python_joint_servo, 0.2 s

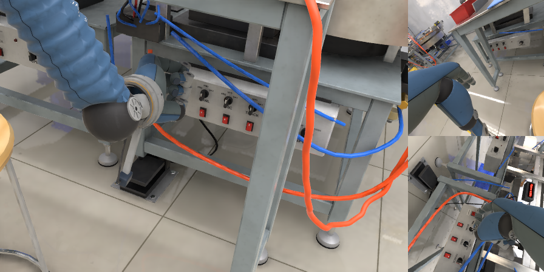R joints 70 8 -26 73 34 65 -53, 616 -787 405, 18 -94 -28, 98 19 1, 0, tips 56 124 151, 51 176 192, 9 64 103, -18 60 95. L joints 104 -7 34 91 54 43 -54, 691 -42 529, 0 0 -100, -100 0 0, 154, tips 26 17 196, 37 -167 198, 7 -168 200, -22 -169 194. Torso joints 69. Camera -77 -464 816, 75 -37 -55, -38 -92 10
right.servo_j([1.216, 0.139, -0.462, 1.274, 0.587, 1.134, -0.932])
right.gripper.move(0.000)
right.move_thumb(0.056, 0.124, 0.151)
right.move_index(0.051, 0.176, 0.192)
right.move_middle(0.009, 0.064, 0.103)
right.move_ring(-0.018, 0.060, 0.095)
left.servo_j([1.821, -0.116, 0.589, 1.583, 0.944, 0.744, -0.946])
left.gripper.move(0.154)
left.move_thumb(0.026, 0.017, 0.196)
left.move_index(0.037, -0.167, 0.198)
left.move_middle(0.007, -0.168, 0.200)
left.move_ring(-0.022, -0.169, 0.194)
torso.move(0.069)

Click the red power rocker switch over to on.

right.servo_j([1.250, 0.091, -0.445, 1.424, 0.610, 1.224, -0.905])
right.move_thumb(0.056, 0.125, 0.151)
right.move_index(0.051, 0.177, 0.193)
right.move_ring(-0.018, 0.060, 0.094)
left.servo_j([1.822, -0.115, 0.590, 1.586, 0.942, 0.745, -0.944])
